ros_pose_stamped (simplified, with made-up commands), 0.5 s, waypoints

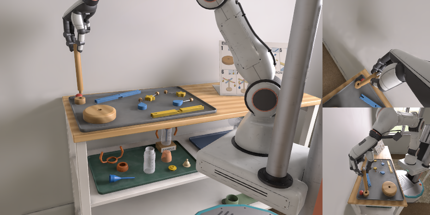R 790 244 252, 0 0 -100, 100 1 0, 14, tips 21 47 177, 34 82 179, 9 83 178, -14 58 83, -30 58 75. Camera -208 819 431, 62 -69 -36, -73 -68 4
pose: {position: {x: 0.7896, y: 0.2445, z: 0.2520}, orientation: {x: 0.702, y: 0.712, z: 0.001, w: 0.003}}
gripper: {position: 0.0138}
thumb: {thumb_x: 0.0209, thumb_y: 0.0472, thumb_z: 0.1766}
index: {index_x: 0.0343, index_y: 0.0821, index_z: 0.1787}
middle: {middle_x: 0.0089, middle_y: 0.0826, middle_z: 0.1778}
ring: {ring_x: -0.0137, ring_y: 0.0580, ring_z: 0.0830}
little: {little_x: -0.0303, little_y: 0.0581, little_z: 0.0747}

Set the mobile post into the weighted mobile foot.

pose: {position: {x: 0.7203, y: 0.2544, z: 0.2613}, orientation: {x: 0.574, y: 0.819, z: 0.002, w: -0.003}}
gripper: {position: 0.0000}
thumb: {thumb_x: 0.0239, thumb_y: 0.0712, thumb_z: 0.1686}
index: {index_x: 0.0313, index_y: 0.0681, index_z: 0.1737}
middle: {middle_x: 0.0079, middle_y: 0.0726, middle_z: 0.1728}
ring: {ring_x: -0.0147, ring_y: 0.0602, ring_z: 0.0798}
little: {little_x: -0.0307, little_y: 0.0598, little_z: 0.0719}
